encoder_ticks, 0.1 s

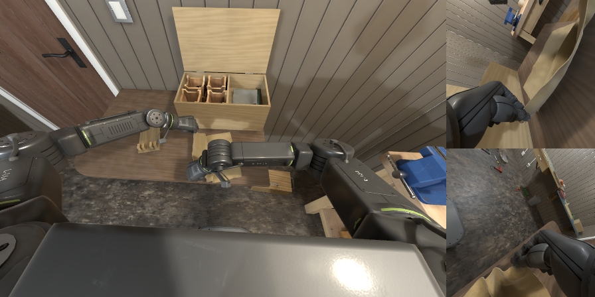R joints 58 16 -90 113 -127 62 163, 333 103 71, 27 -5 -96, -31 94 -14, 0, tips 12 38 105, 21 38 104, 5 44 107, -9 36 47, -18 35 43. L joints 64 53 -88 93 103 -27 -67, 551 161 71, 37 -8 -92, -13 98 -14, 0, tips 15 -33 106, 15 -43 106, 4 -35 103, -8 -36 47, -18 -35 43. Torso joints 754. Base. Head 3 57. Camera 123 5 610, 54 3 -84, 5 -100 0
2713,2235,1024,3335,604,2755,3904,0,12,38,105,21,38,104,5,44,107,-9,36,47,-18,35,43,2782,2646,1042,3101,3218,1736,1288,0,15,-33,106,15,-43,106,4,-35,103,-8,-36,47,-18,-35,43,754,0,0,2048,2081,2701

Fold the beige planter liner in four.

2710,2229,1025,3330,600,2757,3904,0,15,60,96,16,31,101,4,32,100,-9,36,47,-18,35,43,2773,2649,1049,3097,3233,1736,1269,0,15,-58,97,16,-29,100,4,-29,100,-9,-36,47,-18,-35,43,754,0,0,2048,2081,2701
